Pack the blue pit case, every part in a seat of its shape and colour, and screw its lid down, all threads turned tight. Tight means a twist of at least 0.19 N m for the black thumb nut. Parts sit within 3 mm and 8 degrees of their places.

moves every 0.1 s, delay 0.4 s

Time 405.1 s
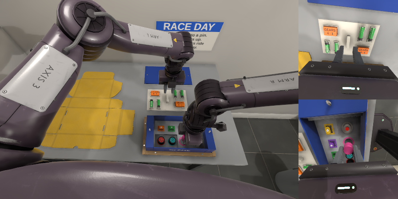C557 R541647293500600500498500400027e606545287 L527643351500600500600500498026e471540312 E507557

hold
hold
hold
hold
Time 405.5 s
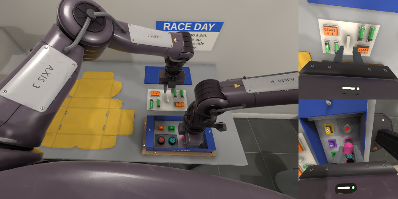C557 R541647293500600500498500400027e606545287 L527643351500600500600500498026e471540312 E507557

hold
hold
hold
hold
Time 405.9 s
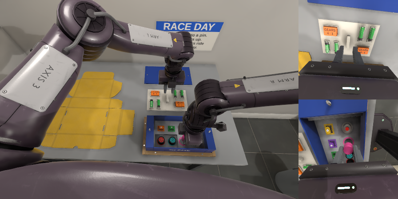C557 R541647293500600500498500400027e606545287 L527643351500600500600500498026e471540312 E507557

hold
hold
hold
hold
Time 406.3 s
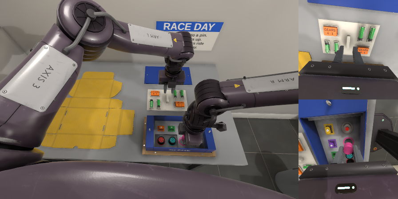C557 R541647293500600500498500400027e606545287 L527643351500600500600500498026e471540312 E507557

hold
hold
hold
hold
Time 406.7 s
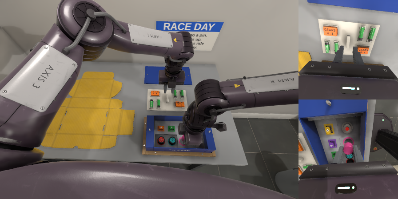C557 R541647293500600500498500400027e606545287 L527643351500600500600500498026e471540312 E507557

hold
hold
hold
hold
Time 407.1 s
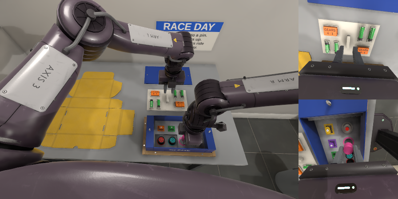C557 R541647293500600500498500400027e606545287 L527643351500600500600500498026e471540312 E507557

hold
hold
hold
hold
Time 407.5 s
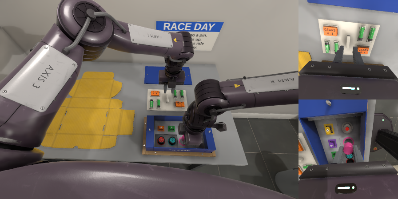C557 R541647293500600500498500400027e606545287 L527643351500600500600500498026e471540312 E507557

hold
hold
hold
hold
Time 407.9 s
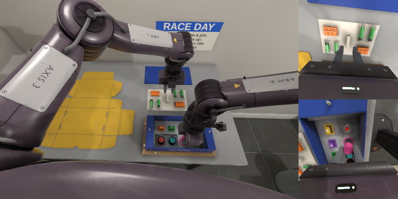C557 R541647293500600500498500400027e606545287 L527643351500600500600500498026e471540312 E507557

hold
hold
hold
hold
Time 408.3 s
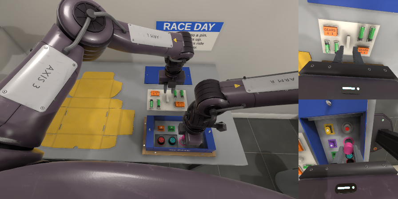C557 R541647293500600500498500400027e606545287 L527643351500600500600500498026e471540312 E507557

hold
hold
hold
hold
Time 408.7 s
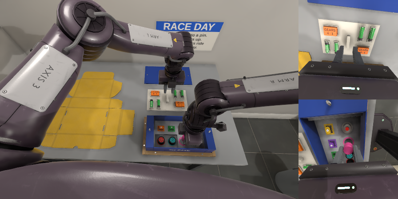C557 R541647293500600500498500400027e606545287 L527643351500600500600500498026e471540312 E507557

hold
hold
hold
hold
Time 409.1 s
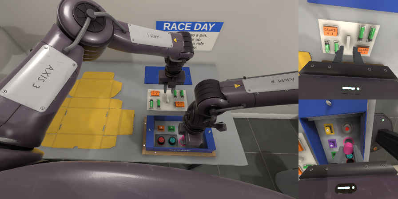C557 R541647293500600500498500400027e606545287 L527643351500600500600500498026e471540312 E507557

hold
hold
hold
hold
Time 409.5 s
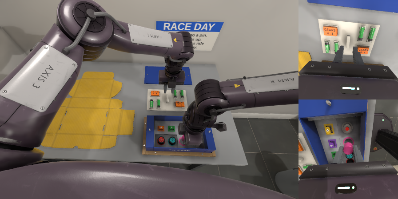C557 R541647293500600500498500400027e606545287 L527643351500600500600500498026e471540312 E507557

hold
hold
hold
hold
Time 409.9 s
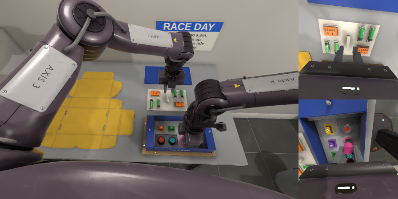C557 R541647293500600500498500400027e606545287 L527643351500600500600500498026e471540312 E507557

hold
hold
hold
hold
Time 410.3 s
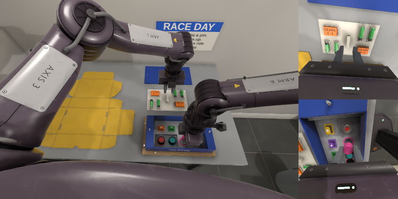C557 R541647293500600500498500400027e606545287 L527643351500600500600500498026e471540312 E507557

hold
hold
hold
hold
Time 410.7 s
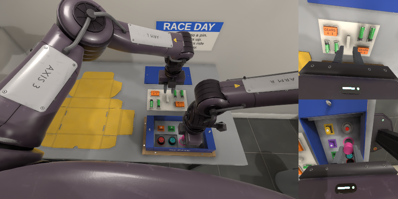C557 R541647293500600500498500400027e606545287 L527643351500600500600500498026e471540312 E507557

hold
hold
hold
hold
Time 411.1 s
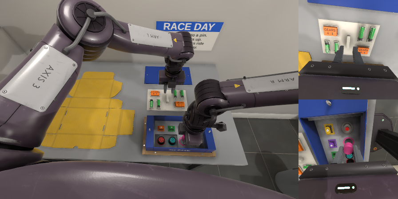C557 R541647293500600500498500400027e606545287 L527643351500600500600500498026e471540312 E507557

hold
hold
hold
hold
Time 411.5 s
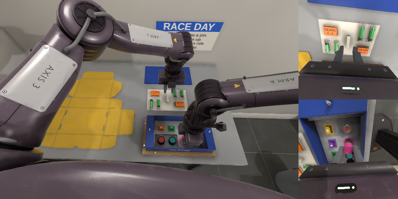C557 R541647293500600500498500400027e606545287 L527643351500600500600500498026e471540312 E507557

hold
hold
hold
hold
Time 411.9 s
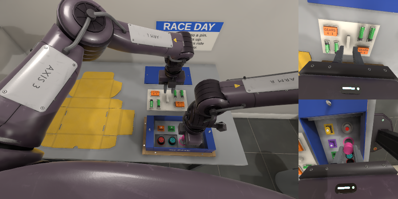C557 R541647293500600500498500400027e606545287 L527643351500600500600500498026e471540312 E507557

hold
hold
hold
hold
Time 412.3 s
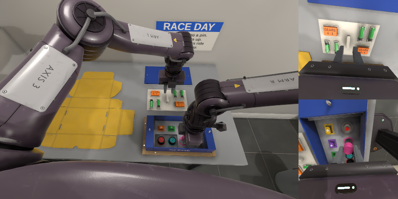C557 R541647293500600500498500400027e606545287 L527643351500600500600500498026e471540312 E507557

hold
hold
hold
hold
